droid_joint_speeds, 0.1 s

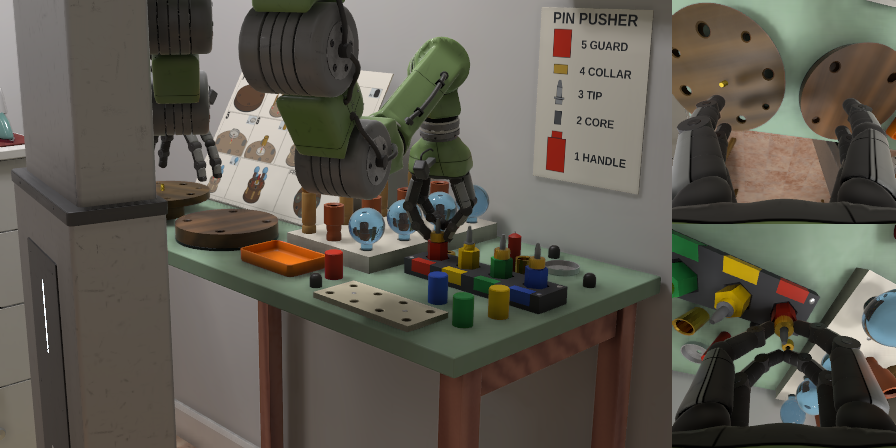R joints -32 -4 29 87 133 131 40, 442 28 69, 12 8 -99, -57 82 0, 17, tips 18 -16 147, 18 17 147, -18 4 143, -18 -7 143. L joints 69 -31 59 86 65 -153 106, 196 494 109, 0 0 -100, 34 -94 0, 126, tips 18 74 147, 18 -74 147, -18 -74 147, -18 74 147. Torso joints 754. Base. Camera -422 -1125 448, 49 84 -25, 86 -50 0

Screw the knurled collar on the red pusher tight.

[-0.10, 0.14, -0.18, 0.04, -0.47, 0.22, 1.97, 0.98, 0.000, 0.000, 0.000, 0.000, 0.000, 0.000, 0.000, 0.000, 0.000, 0.000, 0.000, 0.000, 0.00, 0.00, 0.00, 0.00, 0.00, 0.00, 0.00, 0.00, 0.000, 0.000, 0.000, 0.000, 0.000, 0.000, 0.000, 0.000, 0.000, 0.000, 0.000, 0.000, 0.000, 0.000, 0.000, 0.00]
